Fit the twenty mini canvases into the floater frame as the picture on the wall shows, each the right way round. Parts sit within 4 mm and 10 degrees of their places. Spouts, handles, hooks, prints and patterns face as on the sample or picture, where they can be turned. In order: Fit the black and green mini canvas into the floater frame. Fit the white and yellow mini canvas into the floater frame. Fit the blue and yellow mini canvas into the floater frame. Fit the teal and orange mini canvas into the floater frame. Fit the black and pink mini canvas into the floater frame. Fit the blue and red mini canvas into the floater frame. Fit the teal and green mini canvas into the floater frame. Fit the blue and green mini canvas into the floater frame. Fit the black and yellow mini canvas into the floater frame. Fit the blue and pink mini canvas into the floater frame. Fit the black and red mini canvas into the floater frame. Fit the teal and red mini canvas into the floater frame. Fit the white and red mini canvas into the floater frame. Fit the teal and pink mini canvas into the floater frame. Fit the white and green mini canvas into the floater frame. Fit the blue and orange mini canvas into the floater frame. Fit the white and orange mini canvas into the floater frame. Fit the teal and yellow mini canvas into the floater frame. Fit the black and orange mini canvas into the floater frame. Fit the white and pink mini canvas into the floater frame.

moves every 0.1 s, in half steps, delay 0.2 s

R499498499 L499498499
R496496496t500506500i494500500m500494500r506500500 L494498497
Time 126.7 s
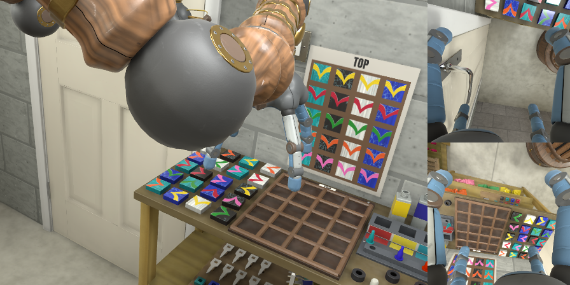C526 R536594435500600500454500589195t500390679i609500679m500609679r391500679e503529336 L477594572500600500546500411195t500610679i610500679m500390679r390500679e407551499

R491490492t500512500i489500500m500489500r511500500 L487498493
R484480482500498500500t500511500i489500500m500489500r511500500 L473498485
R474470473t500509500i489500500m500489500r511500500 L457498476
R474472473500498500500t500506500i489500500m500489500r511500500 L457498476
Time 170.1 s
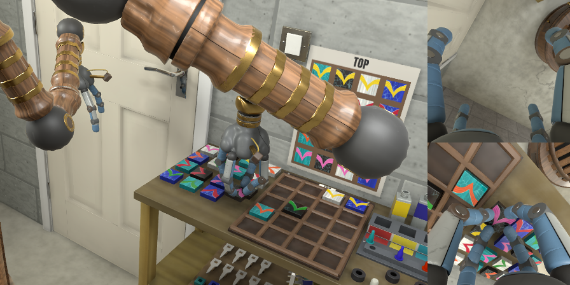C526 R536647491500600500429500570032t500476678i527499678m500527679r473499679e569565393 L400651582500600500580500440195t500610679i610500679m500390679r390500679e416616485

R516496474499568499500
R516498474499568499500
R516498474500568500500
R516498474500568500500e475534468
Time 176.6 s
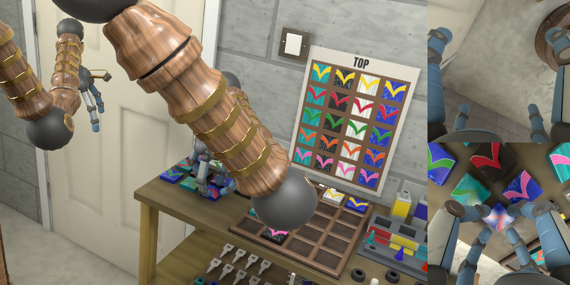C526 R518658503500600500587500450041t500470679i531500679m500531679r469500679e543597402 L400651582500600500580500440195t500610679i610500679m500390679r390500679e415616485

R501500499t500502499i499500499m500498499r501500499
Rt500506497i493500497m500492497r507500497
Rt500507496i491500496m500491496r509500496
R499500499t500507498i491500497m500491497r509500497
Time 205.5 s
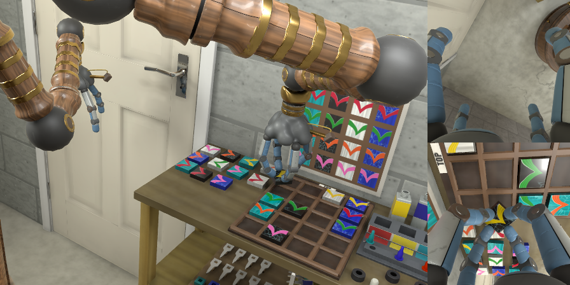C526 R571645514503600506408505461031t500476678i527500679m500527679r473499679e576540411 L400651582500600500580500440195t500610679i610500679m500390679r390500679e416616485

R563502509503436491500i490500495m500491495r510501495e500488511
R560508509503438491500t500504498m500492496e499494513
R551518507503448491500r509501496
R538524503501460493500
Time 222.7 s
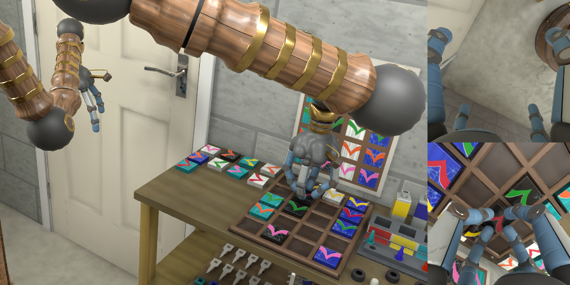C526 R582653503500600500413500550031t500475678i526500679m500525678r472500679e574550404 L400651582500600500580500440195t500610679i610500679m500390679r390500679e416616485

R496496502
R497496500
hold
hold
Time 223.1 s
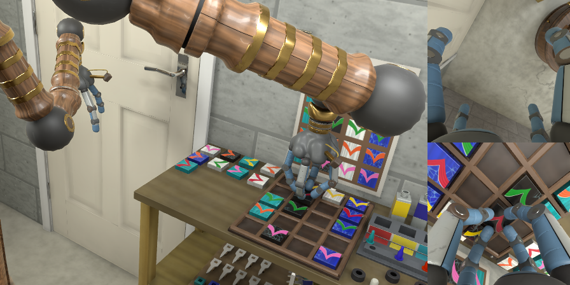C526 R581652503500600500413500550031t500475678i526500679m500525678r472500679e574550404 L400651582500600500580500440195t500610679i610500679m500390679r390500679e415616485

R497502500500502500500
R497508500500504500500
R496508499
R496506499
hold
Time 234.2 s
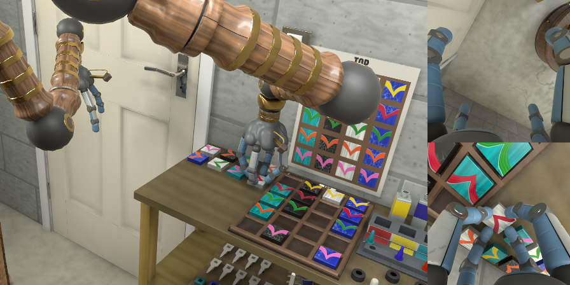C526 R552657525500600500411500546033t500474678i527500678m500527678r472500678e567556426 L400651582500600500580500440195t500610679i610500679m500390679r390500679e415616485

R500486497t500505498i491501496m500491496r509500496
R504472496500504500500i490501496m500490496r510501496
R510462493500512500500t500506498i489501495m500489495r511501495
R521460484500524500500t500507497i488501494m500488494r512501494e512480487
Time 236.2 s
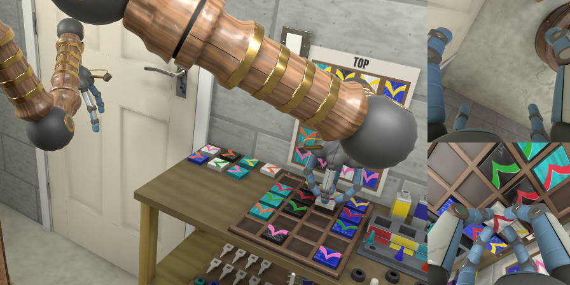C526 R596651495500600500548500587031t500475678i527499678m500526678r472499678e571561396 L400651582500600500580500440195t500610679i610500679m500390679r390500679e416616485

hold
hold
R500504500
R500510500500498500500
R497510500
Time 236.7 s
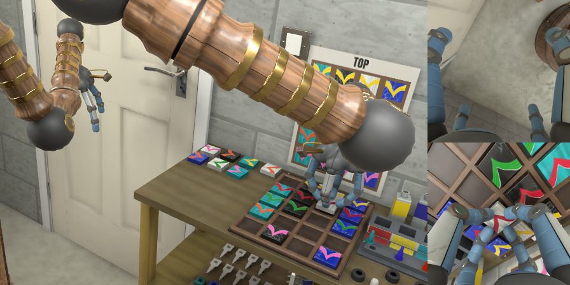C526 R596653495501600500550500587031t500475678i527499678m500526678r472499678e570562396 L400651582500600500580500440195t500610679i610500679m500390679r390500679e416616485

R497504500
R499504499
hold
hold
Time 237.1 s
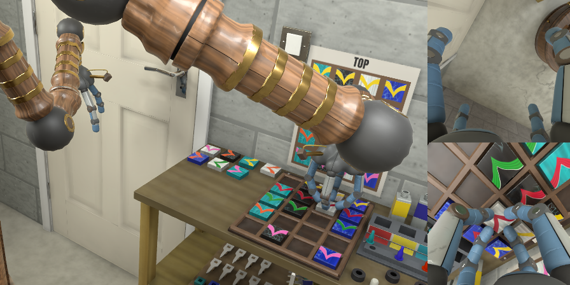C526 R596654495500600499549500587031t500475678i527500678m501526678r473500678e570562396 L400651582500600500580500440195t500610679i610500679m500390679r390500679e416616485

hold
R499504499t500510495i482500491m499483491r516500492
R499506499t500502497i492500495m499492495r507500496
R499502499t500494500i502500499m499504499r497501500
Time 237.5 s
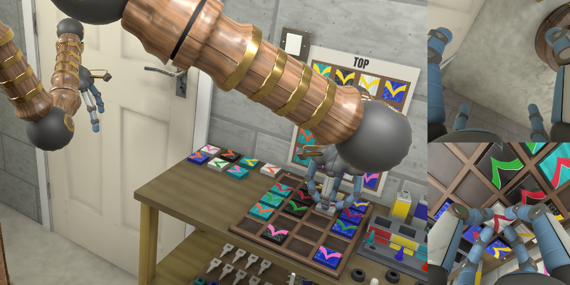C526 R596655495500600499549500587031t500475678i527500679m501526678r473499678e570563396 L400651582500600500580500440195t500610679i610500679m500390679r390500679e416616485

R499498499t500492501i506501500m500508501r494501501
R492486503500494500500t500491502i507501501m500509502r493501502
R479474511500488500500t500496502i507501502m500506502
R460466523500476500500t500499501i503500501r498500501
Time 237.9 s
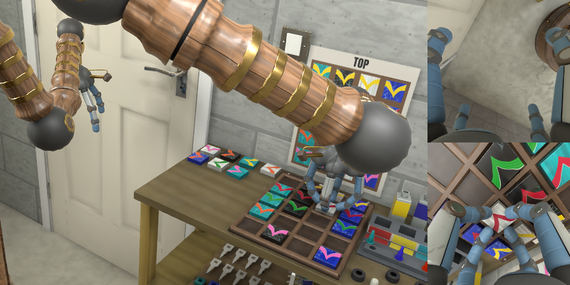C526 R596654495500600500548500588045t500467678i532500678m500532678r468500678e570562396 L400651582500600500580500440195t500610679i610500679m500390679r390500679e416616485

R440468537500460500500e507480528
R420478551500444500500i499500500e504480545
R404488561500434500500e499486559
R397494566500432500500e495488569
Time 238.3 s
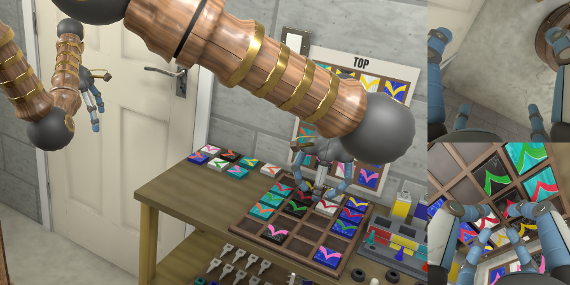C526 R584649503500600500521500598048t500466679i535500679m500534679r466500679e571559401 L400651582500600500580500440195t500610679i610500679m500390679r390500679e416616485

R397496566500430500500e491492574
R397498566500430500500e488492577
R397500563500430500500e484492581
R397504563500430500500e479492581
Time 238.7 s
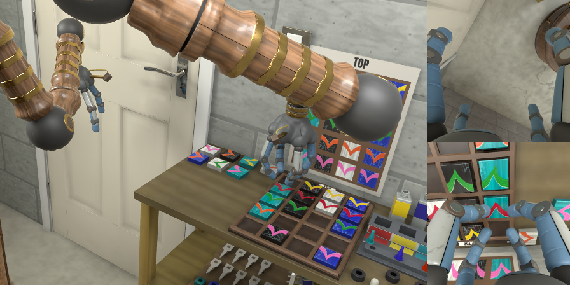C526 R562648518501600500468500595048t500466679i534500679m500534679r466500679e570556416 L400651582500600500580500440195t500610679i610500679m500390679r390500679e415616485

R402510561501432501500e473496584
R418522552501444501500
R439530539500458500500
R463528522500476500500
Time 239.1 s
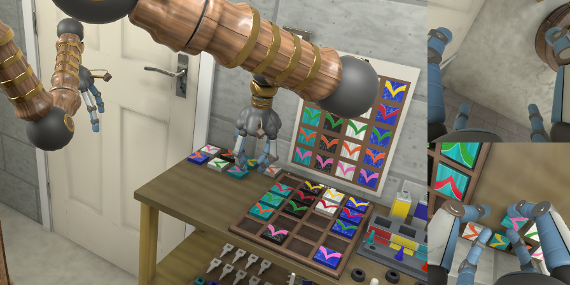C526 R542651531500600500427500568048t500466679i534500679m500534679r466500679e565555432 L400651582500600500580500440195t500610679i610500679m500390679r390500679e415616485

R482518510501488501500
hold
R497500497
hold
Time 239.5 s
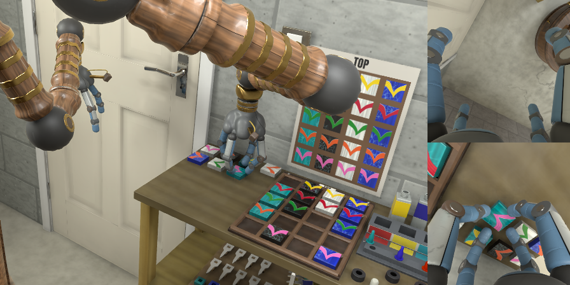C526 R537656535500600500418500558048t500466679i534500679m500534679r466500679e562557437 L400651582500600500580500440195t500610679i610500679m500390679r390500679e415616485

hold
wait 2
R500498497
hold
hold
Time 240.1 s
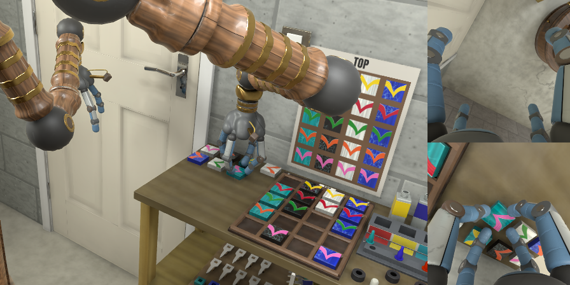C526 R537656535500600500419500558048t500466679i534500679m500534679r466500679e562557437 L400651582500600500580500440195t500610679i610500679m500390679r390500679e415616485

hold
R499506499t500506500i494500500m500494500r506500500
R499512499
R499510499t500506500i494500500m500494500r506500500
Rt500502499i498500499m500498499r502500499
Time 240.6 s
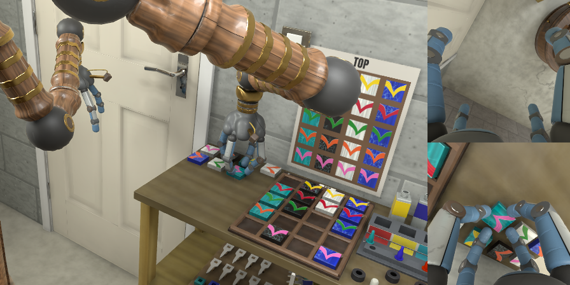C526 R537657535500600500419500558039t500471680i530500679m500530679r470500679e562558437 L400651582500600500580500440195t500610679i610500679m500390679r390500679e415616485

Rt500506497i492500496m500492496r508500496
Rt500507497i490500496m500490496r510500496
Rt500507497i490500496m500490496r510500496
R500502497i490500496m500490496r510500496
R500496497t500506497i489500495m500489495r512500495
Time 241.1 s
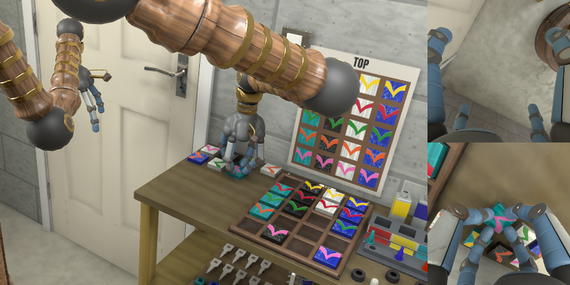C526 R537657535500600500419500558032t500476678i527500678m500527678r473500678e562558437 L400651582500600500580500440195t500610679i610500679m500390679r390500679e415616485

R500488497i488500494m500488494r513500494
R500474492500504500500t500507497i486500494m500487494r514500494
R501462482500510500500e512482490
R500458465500522500500e519484474
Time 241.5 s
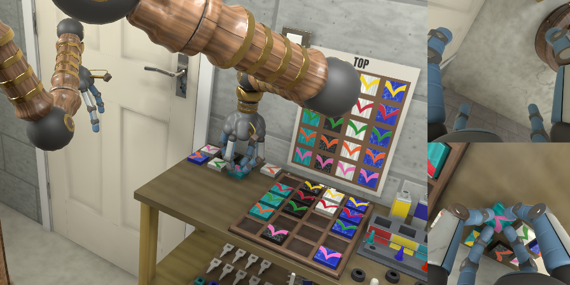C526 R537655534500600500419500559032t500476678i527500678m500527678r473499679e563557436 L400651582500600500580500440195t500610679i610500679m500390679r390500679e416616485

R504462446500534500500t500508496e523494453
R506472426500546500500t500507496i487501494m500488494r513501494e523506431
R508482412500556500500e520516420
R508492406499560501500t500508496i486500493m500486493r515501493e514524412
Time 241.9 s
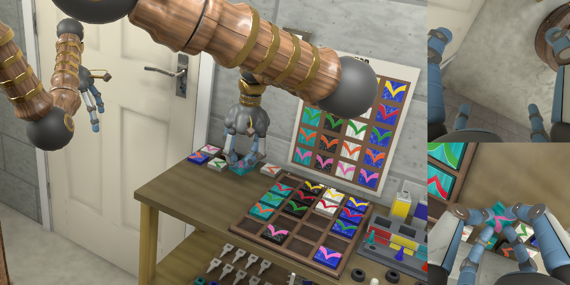C526 R538647520500600501441500580031t500476678i527500679m500527678r473499679e568555425 L400651582500600500580500440195t500610679i610500679m500390679r390500679e415616485

R507498405499560501500e508526409
R507500405497558500500t500509496i485500493
R507500405497558500500
R508498406499560501500
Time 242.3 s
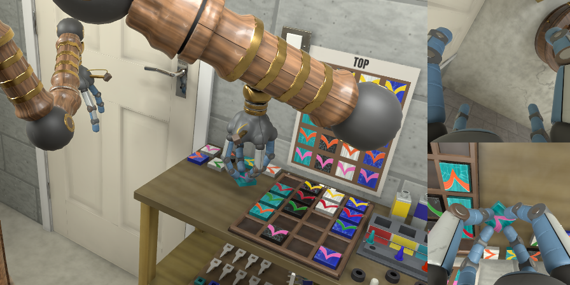C526 R540646502500600501476499597031t500475678i527499679m500526678r473499679e570561403 L400651582500600500580500440195t500610679i610500679m500390679r390500679e416616485

R507500408500560500500t500508496
R507504408499560499500e481526409
R506508409497558500500i487501493m500487494r514501493
R505518425499548501500t500507496m500488494
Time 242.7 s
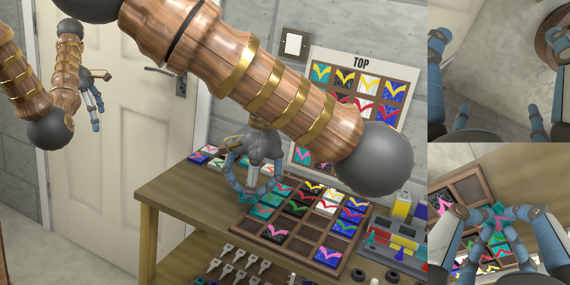C526 R542647479501600501528499596031t500476678i527499679m500527678r473499679e566568380 L400651582500600500580500440195t500610679i610500679m500390679r390500679e416616485

R504526443499534501500i487500494r513501494
R502524466497520500500
R498518484499510499500t500506497i488500494m500489495r512501494
R497510494499504499500i489500495m500490495r511501495
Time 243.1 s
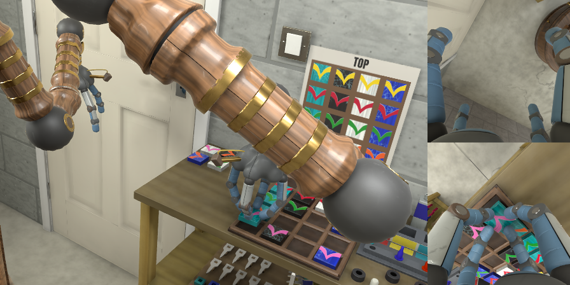C526 R543652469500600500549500587032t500475678i527500679m500527678r473499679e560573366 L400651582500600500580500440195t500610679i610500679m500390679r390500679e416616485

hold
hold
R497502500
R496508502500498500500
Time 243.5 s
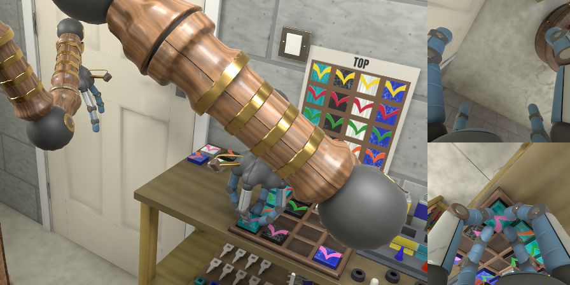C526 R543653468500600500550500587032t500475678i527500679m500527678r473499679e560574366 L400651582500600500580500440195t500610679i610500679m500390679r390500679e416616485

R496508502
R499506501
hold
hold
